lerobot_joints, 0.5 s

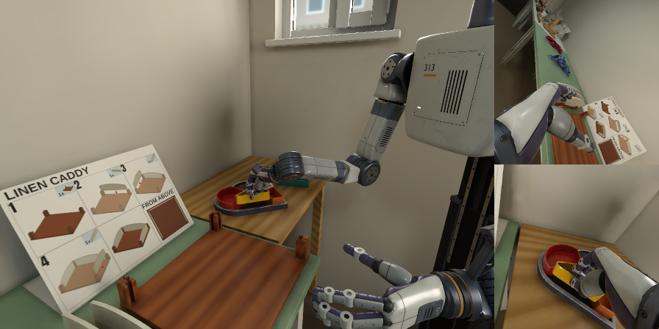R joints 12 4 -18 97 -46 -92 87, 552 -274 70, 30 -21 -93, 26 -92 28, 0, tips 16 41 123, 22 55 126, 3 52 125, -13 49 122, -27 50 109. L joints -19 24 6 114 64 -10 55, 516 272 198, 67 -74 1, -74 -66 8, 96, tips 15 12 123, 21 -106 124, 4 -106 125, -13 -107 122, -28 -104 102. Torso joints 796. Base. Camera 700 582 494, -15 -93 -33, -99 16 -2
{"right_j1.pos": 11.7, "right_j2.pos": 4.0, "right_j3.pos": -18.0, "right_j4.pos": 96.7, "right_j5.pos": -46.3, "right_j6.pos": -92.0, "right_j7.pos": 86.9, "right_grip.pos": 0, "right_thumb_x.pos": 15.7, "right_thumb_y.pos": 40.8, "right_thumb_z.pos": 123.4, "right_index_x.pos": 22.2, "right_index_y.pos": 54.9, "right_index_z.pos": 125.7, "right_middle_x.pos": 3.4, "right_middle_y.pos": 51.9, "right_middle_z.pos": 124.7, "right_ring_x.pos": -13.0, "right_ring_y.pos": 48.9, "right_ring_z.pos": 121.6, "right_little_x.pos": -26.8, "right_little_y.pos": 50.1, "right_little_z.pos": 108.7, "left_j1.pos": -19.1, "left_j2.pos": 23.9, "left_j3.pos": 6.0, "left_j4.pos": 114.5, "left_j5.pos": 64.1, "left_j6.pos": -10.3, "left_j7.pos": 54.9, "left_grip.pos": 100, "left_thumb_x.pos": 15.1, "left_thumb_y.pos": 12.0, "left_thumb_z.pos": 123.1, "left_index_x.pos": 21.1, "left_index_y.pos": -105.6, "left_index_z.pos": 124.2, "left_middle_x.pos": 4.0, "left_middle_y.pos": -106.2, "left_middle_z.pos": 125.3, "left_ring_x.pos": -12.6, "left_ring_y.pos": -106.9, "left_ring_z.pos": 121.5, "left_little_x.pos": -28.1, "left_little_y.pos": -104.4, "left_little_z.pos": 102.2, "t1.pos": 795.8, "forward.pos": 0.0, "left.pos": 0.0, "turn_left.pos": 0.0}

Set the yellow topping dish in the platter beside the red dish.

{"right_j1.pos": 11.9, "right_j2.pos": 5.9, "right_j3.pos": -20.1, "right_j4.pos": 94.8, "right_j5.pos": -44.5, "right_j6.pos": -92.0, "right_j7.pos": 90.0, "right_grip.pos": 0, "right_thumb_x.pos": 16.8, "right_thumb_y.pos": 72.8, "right_thumb_z.pos": 106.4, "right_index_x.pos": 18.7, "right_index_y.pos": 31.0, "right_index_z.pos": 113.7, "right_middle_x.pos": 4.3, "right_middle_y.pos": 44.8, "right_middle_z.pos": 121.3, "right_ring_x.pos": -11.8, "right_ring_y.pos": 44.7, "right_ring_z.pos": 119.5, "right_little_x.pos": -27.4, "right_little_y.pos": 50.7, "right_little_z.pos": 109.0, "left_j1.pos": -19.1, "left_j2.pos": 23.8, "left_j3.pos": 6.1, "left_j4.pos": 114.6, "left_j5.pos": 64.0, "left_j6.pos": -10.5, "left_j7.pos": 54.9, "left_grip.pos": 100, "left_thumb_x.pos": 15.0, "left_thumb_y.pos": 12.0, "left_thumb_z.pos": 123.1, "left_index_x.pos": 21.1, "left_index_y.pos": -105.6, "left_index_z.pos": 124.2, "left_middle_x.pos": 4.0, "left_middle_y.pos": -106.2, "left_middle_z.pos": 125.3, "left_ring_x.pos": -12.6, "left_ring_y.pos": -106.9, "left_ring_z.pos": 121.5, "left_little_x.pos": -28.1, "left_little_y.pos": -104.4, "left_little_z.pos": 102.2, "t1.pos": 795.2, "forward.pos": -0.1, "left.pos": -0.2, "turn_left.pos": 0.0}
